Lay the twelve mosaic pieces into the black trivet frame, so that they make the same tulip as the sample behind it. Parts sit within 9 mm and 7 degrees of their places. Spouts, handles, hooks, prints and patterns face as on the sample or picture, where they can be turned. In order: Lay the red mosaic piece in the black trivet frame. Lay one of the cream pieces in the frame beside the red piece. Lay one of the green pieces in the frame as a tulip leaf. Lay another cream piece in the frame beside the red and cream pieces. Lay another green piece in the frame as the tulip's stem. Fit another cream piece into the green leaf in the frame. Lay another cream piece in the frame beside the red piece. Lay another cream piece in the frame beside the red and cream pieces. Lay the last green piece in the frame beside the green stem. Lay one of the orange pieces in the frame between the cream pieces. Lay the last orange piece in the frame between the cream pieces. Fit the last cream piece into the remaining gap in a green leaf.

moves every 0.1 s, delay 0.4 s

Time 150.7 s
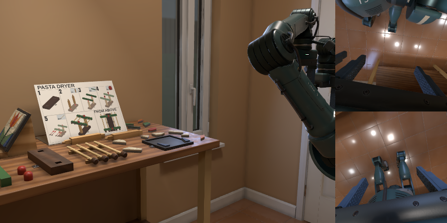C510 R636549532500600500583500555110e703507566 L599530497500600501416500445110e559499439

hold
R500498500 L500498500
R500493500e500493500 L500493500e500493500
R500485500e500485500 L500486500e500485500
R500479500e500479500 L500479500e500479500
R500474500e500477499 L500474500e501477501
R500474500e500477499 L500474500e501477501
R500477500e500478500 L500477500e500478500
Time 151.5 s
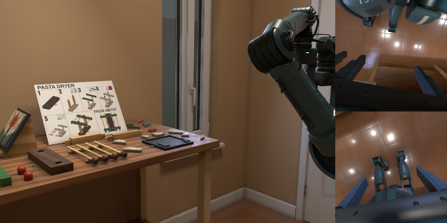C510 R636546532500600499583500555110e703506566 L599527497500600501416500445110e559499439

R500478500e500479500 L500478500e500478500
R500478500e500479500 L500478500e500479500
R500479500e500479500 L500479500e500479500
R500480500e500479500 L500480500e500479500
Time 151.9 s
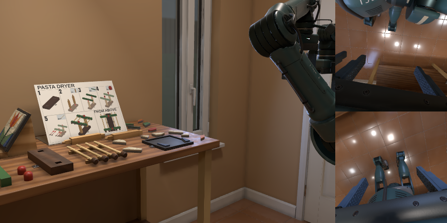C510 R636536532500600500583500555110e703496566 L599517497500600501416500445110e559489439

R500481500e500479500 L500480500e500479500
R500480500e500479500 L500480500e500479500
R500479500e500479500 L500479500e500479500
R500481500e500480501 L500482500e499480500
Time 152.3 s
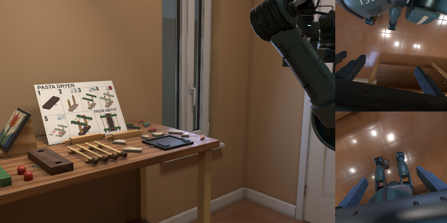C510 R636527532500600500583500555110e703488566 L599508497500600501416500445110e559480439

R500487500e500483502 L500487500e498482499
Re500491501 L500495500
hold
hold
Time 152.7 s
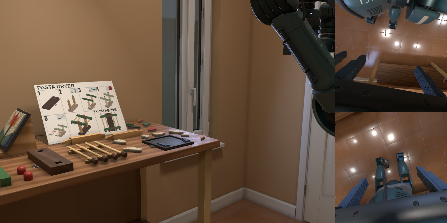C510 R636518532500600500583500555110e703479566 L599499497500600501416500445110e559471439

hold
hold
hold
B505500503
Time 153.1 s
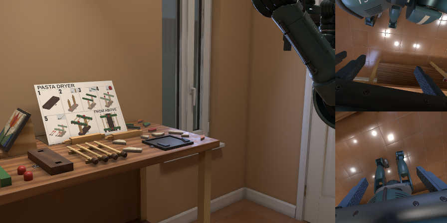C510 R636516532500600500583500555110e703474566 L599497497500600501416500445110e558467439

B513500507
B522500511
B531500516
B539500520
B546501524
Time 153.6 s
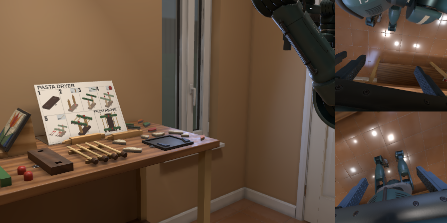C510 R636516533500600500583500556110e702474567 L598497497500600501417500445110e558467439

B552501528
B558501531
B563501533
B567502535
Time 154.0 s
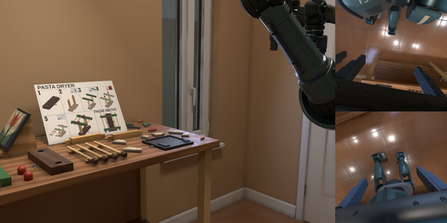C510 R625516543500600500580500560110e691474578 L589497506500600501419500441110e553467444

B570502537
B573502538
B574502539
B573502538
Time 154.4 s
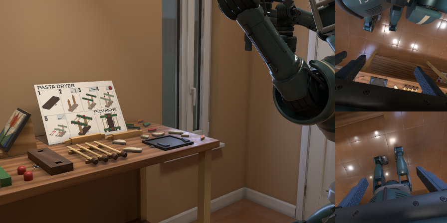C510 R603516559500600500574500567110e668474600 L571497519500600501425500434110e542467454

B570502538
B568502536
B565502534
B561501532
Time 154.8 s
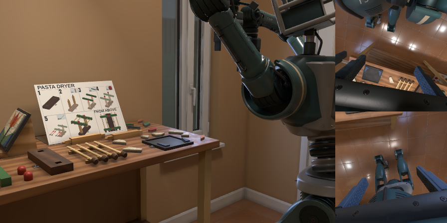C510 R575516577500600499566500575110e635474624 L548497534500600501433500426110e526467465

B555501530
R501500499 B548501526
B542501522
B534500518
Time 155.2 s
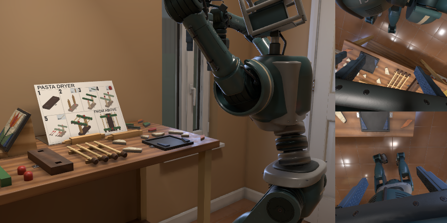C510 R547516590500600499558500581110e602474643 L525497544500600501441500419110e510467474

B526500514
B517500509
B508500504
hold
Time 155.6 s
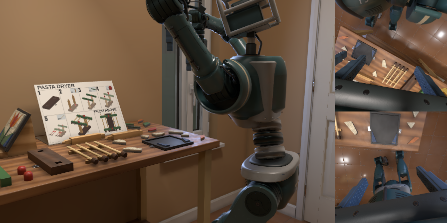C510 R527516597500600499552500585110e576474655 L508497550500600501447500415110e498467479

hold
R497508508500506500460 L495505503502498504500e495504500
R490517517500512500460 L487513508504496507500e490507500
R484527528500516500460 L480520513506495510500e490507500
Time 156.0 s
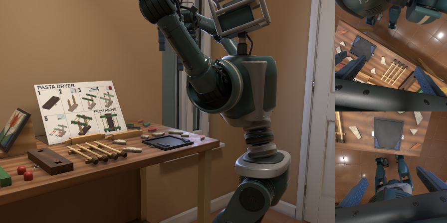C510 R521516599500600499550500586110e566474659 L503497551500600501449500414110e493467481

R481533535500518500460 L477524516506494512500e489508501
R481537538500519500463 L475526517506494513500e487510503
R480537538500519500500 L474527517506494513500
R479537538500519500500 L474527516506494514500
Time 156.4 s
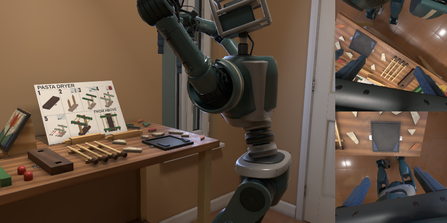C510 R519521604500600499560500580094e567476661 L500501553493600504452500412110e491469481

R479537538500520500500 L475526515506494514500
R480536538501519500500e499516509 L478522514506494514500
R480536538501519501500e498515508 L480519512505494513500
R480536538501519501500e496516507 L484514509504494512500
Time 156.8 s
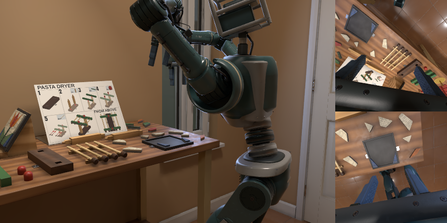C510 R510536620500600499579500561058e568484668 L489512560474596511461500408110e486472482

R479537539500520500500e494517506 L489509506503495510500
R479537539500520500500 L495505503502497506500
R480537537501519500500 L498501501
R480537537501519500500
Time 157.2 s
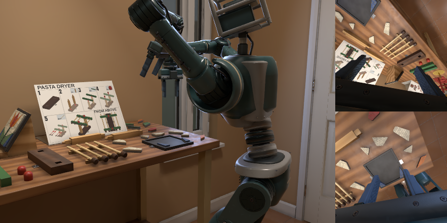C510 R501551636500600500593500536053e567491672 L480521566455588515469500405110e485472485

R479537538501519501500
R479536538500519501500
R480536538500519500500
R482533533501519500500
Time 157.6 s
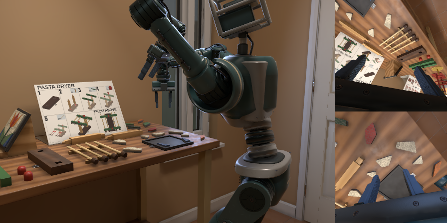C510 R492567652501600500600499508053e564499674 L478522567448584515473500404110e486471487

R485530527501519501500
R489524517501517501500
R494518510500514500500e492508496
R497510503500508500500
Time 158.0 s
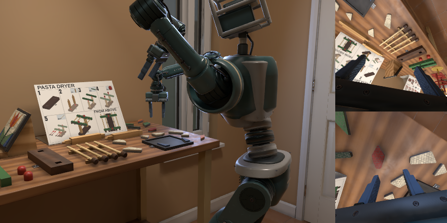C510 R484582668501600499598499480053e557508674 L478522567448584515473500404110e485471487

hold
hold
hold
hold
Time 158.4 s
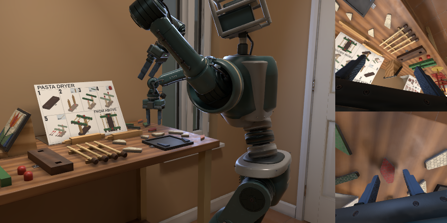C510 R480592675500600500591500458053e552515673 L478522567448584515473500404110e485471487

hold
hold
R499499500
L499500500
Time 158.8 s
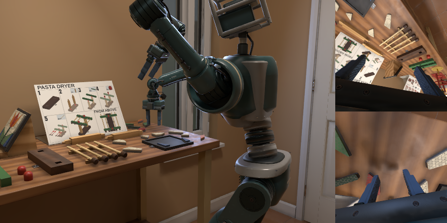C510 R479592675500600500590500457053e552515672 L478522567448584515473500404110e485471487

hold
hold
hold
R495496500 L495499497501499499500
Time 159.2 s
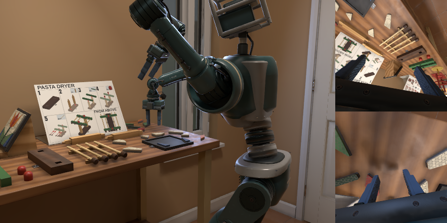C510 R479592675500600500591500457053e552515672 L478522567448584515473500404110e485471487

R488492500 L489498493503498498500
R478492499 L481496487505497497500
R470496499501499500500 L474494482507496496500e496521469
R469500499 L465492477509494494500e497528463
R474503499 L459491473511493492500e498533462
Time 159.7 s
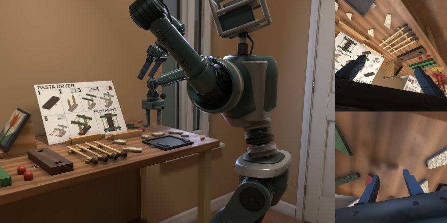C510 R479591675500600500591500458053e551515672 L477522567448584515473501404110e485471486

R482505500 L456490471512493492500
R489506500500499501500 L456490472512493492500
R495505500 L456490472511492492500
L456489472511492492500
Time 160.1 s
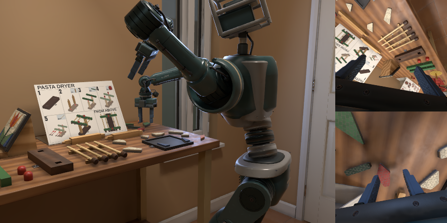C510 R468589674500600500591500458053e541518665 L466520560452585521479512403110e483480474

L455489471511492493500
L455489471511492493500e502513491
L456489472511492492500e502508494
L456488472512492492500e500504498
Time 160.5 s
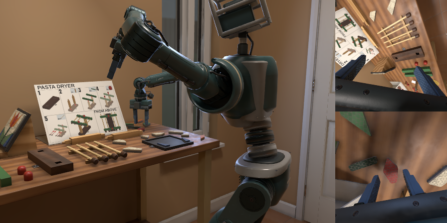C510 R463591674500600500591500459053e535522659 L448516548461587531492530405110e483494462

L455489472512492493500
L455489471511492493500
L456489472511493492500
L456489472511493492500
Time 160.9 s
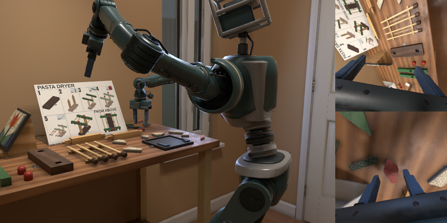C510 R462591674499600500591501459053e535522659 L429511536467585541507546411110e483500458

L460490475510493494500
L465491478509493495500
L474492484507495496500
L482495489504497497500
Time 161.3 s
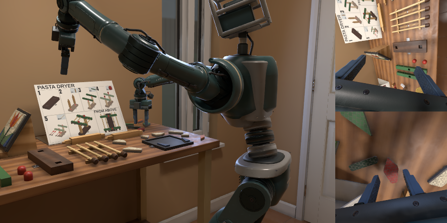C510 R462591674499600500591501459053e535522659 L411506523472580552522558422110e481500460

L491498494502498499500
L496499498
hold
hold
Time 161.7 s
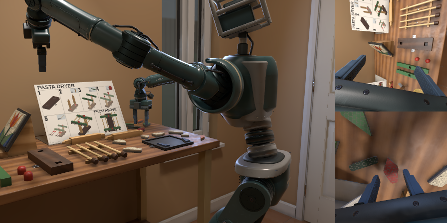C510 R462591674499600500591501459053e535522659 L396503514474575561533566433110e475497469

R500509500
R499518499499499499500
R499520499
R500515499 L500500500
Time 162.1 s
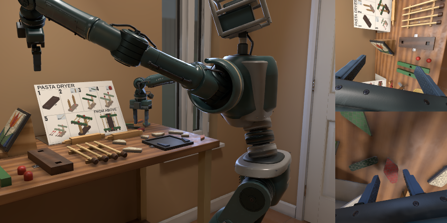C510 R462591674499600500591501459053e535522659 L394502513474574562535567434110e474496472

R500508500
hold
hold
R500500500500500500477
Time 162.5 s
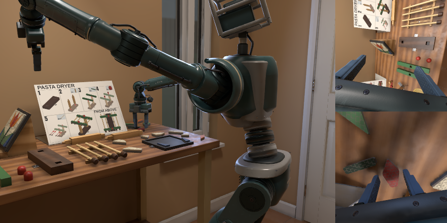C510 R462597674500600499592499460053e534526658 L394502513474574561535567434110e474496472

hold
hold
hold
R500499500 L501501501499500499460
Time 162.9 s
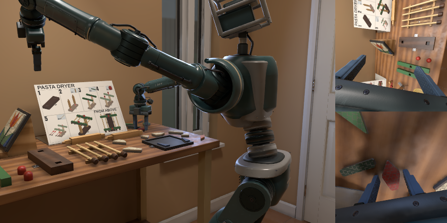C510 R462599674500600499592500460053e534527658 L394502513474574561535567434110e474496472

R500493500 L507508506498502499460
R500486500 L514516513496505498460
R501476499500497500500 L522526520494507498460e506508485
R502471495500492500500 L528533527493508497460e507508485
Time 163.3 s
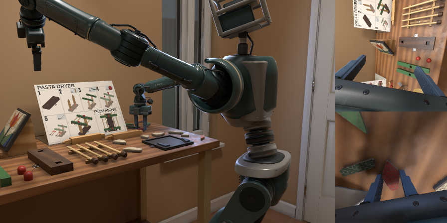C510 R462599674500600499592500460038e534527658 L394502513474574561535567434110e474496472

R509476484500487500500 L531536530492509497500
R515484472499484500500 L531536529492509497500
R520492465499482500500 L531536529493508498500
R521497463499481500500e516483512 L531537529493508498500
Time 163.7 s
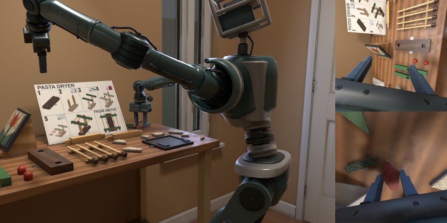C510 R462594674500600499592500461038e535524659 L399508518479578558533562429078e475499468

R521500462500481500500 L531536529492509498500
R521500462500481499500 L531536529492509498500
R521500462499482499500 L531536529492508499500
R520500461499482500500 L530536529492508499500e494498509
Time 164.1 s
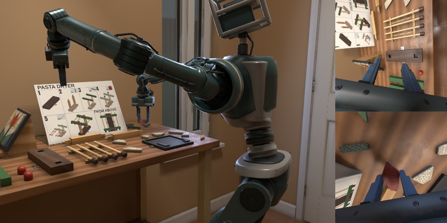C510 R468586664500600499598500482038e542515665 L412524530488585551525552419047e477503464

R520500462499482500500 L530536529493509499500e492496513
R521501463500481500500 L530536529493509499500e491494517
R521501462500481500500 L530536529492508500500
R520501463500481500500 L530535529492508500500
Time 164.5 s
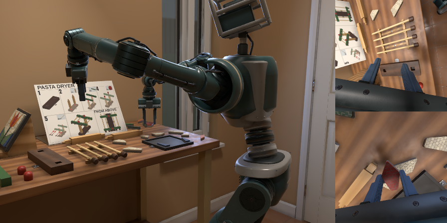C510 R477586648500600500600500510038e546510668 L424539543496591541516542411047e475504465

R518504467499482499500 L530535528492509500500
R514507473499482499500e494499495 L529536528492509500500
R509510483499484500500 L529536529492508501500
R505511492500486500500 L529535529493508501500
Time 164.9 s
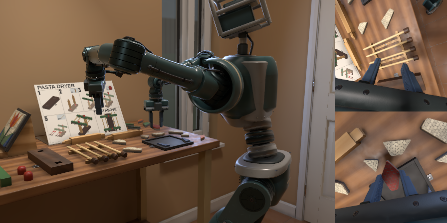C510 R486587632500600500593500536038e548508668 L437554555501595531505531405047e472502472

R502508498500492500500 L529535529493508501500e489498545
L528535528493508502500e491500549
L525532524493509502500e494502547
R500500500 L521529519493508502500
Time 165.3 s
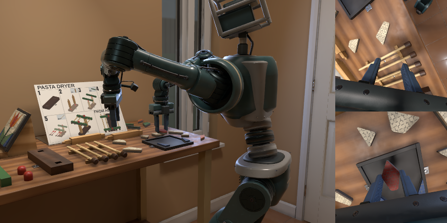C510 R492589621500600500581500559038e546507666 L449569567503598519493519402047e466501486

L513523512494507502500
L506518506495506502500
L501510501497504501500
hold
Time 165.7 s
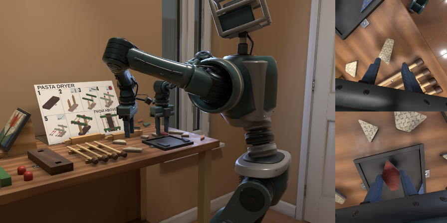C510 R492591620500600500576500565038e545508666 L461584579503600507481508402047e462501505

L500500500
hold
hold
R501502501
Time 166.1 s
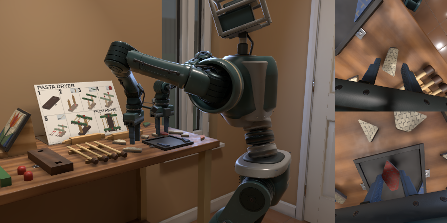C510 R492591620500600500577500564038e545508666 L464592582500600500472500404047e461503516

R502504501501500500500
R502506500
R500507500 L500501500
R500508500 L499508500
R500510500 L498516500500500501500
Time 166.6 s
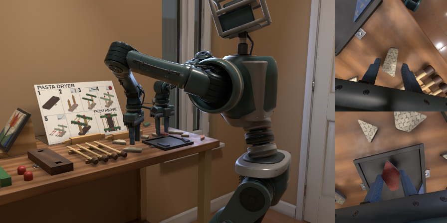C510 R492592620500600500577500564038e545508666 L464592582501600500472500404047e461503516

R500510500 L499518500
R500508500 L500515500
R500504500 L500508501
L500503500
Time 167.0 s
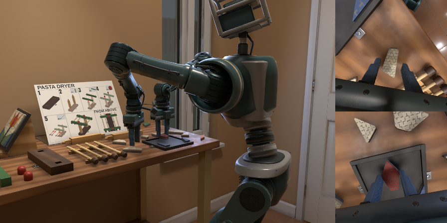C510 R493595620500600501577499564038e544510666 L464594582500600500472500404047e461504516

hold
R500500500500500500510 L500500500500500500477
R500500500500500500505
hold
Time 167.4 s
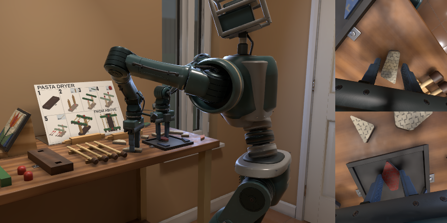C510 R493598621500600501577499564038e544512666 L464599582500600500472500404047e460507518

hold
hold
hold
R500499500 L500498500
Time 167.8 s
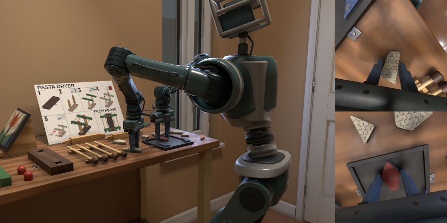C510 R493598621500600501577499564043e544512666 L464599582500600500472500404032e460507518

R500493500 L500493500500500500490
R500486501500500501515 L500485500500499500500
R498480506501501501500 L501477501500496500500
R496478515501502501500 L503472503500492500500e505483497
R491485531502504502500 L506477507500487500500e505485503
R488493544503505502500 L509486511500483500500e505489510
